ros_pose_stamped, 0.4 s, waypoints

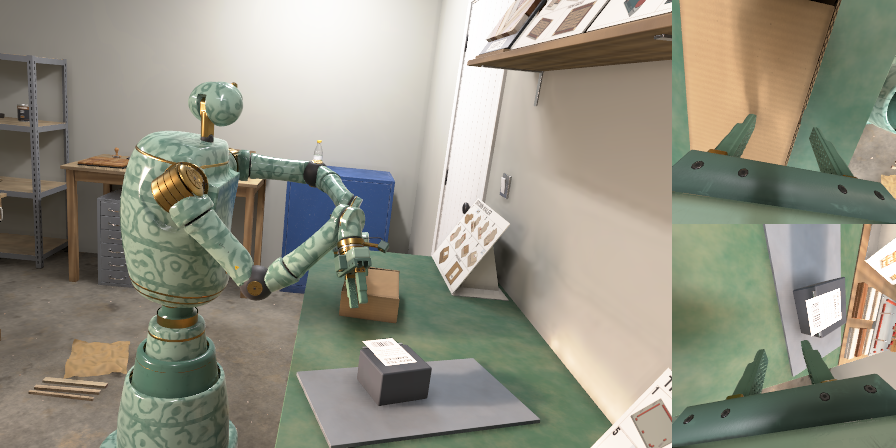R 548 -329 137, 22 -53 -82, 33 -75 57, 47. L 536 27 87, 16 -2 -99, -99 7 -16, 75. Base. Camera 492 -1550 632, -1 97 -24, 99 4 10
right_pose: {position: {x: 0.5484, y: -0.3287, z: 0.1371}, orientation: {x: 0.934, y: 0.193, z: 0.055, w: 0.295}}
right_gripper: {position: 0.0473}
left_pose: {position: {x: 0.5360, y: 0.0269, z: 0.0868}, orientation: {x: -0.679, y: 0.730, z: -0.059, w: 0.052}}
left_gripper: {position: 0.0750}
base: {forward: 0.0000, left: 0.0000, turn_left: 0.000}

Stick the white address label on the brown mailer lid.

right_pose: {position: {x: 0.5480, y: -0.3281, z: 0.1373}, orientation: {x: 0.934, y: 0.193, z: 0.056, w: 0.296}}
left_pose: {position: {x: 0.5460, y: 0.0997, z: 0.1463}, orientation: {x: -0.675, y: 0.737, z: -0.029, w: 0.021}}
left_gripper: {position: 0.0231}
base: {forward: 0.0000, left: -0.0001, turn_left: 0.000}
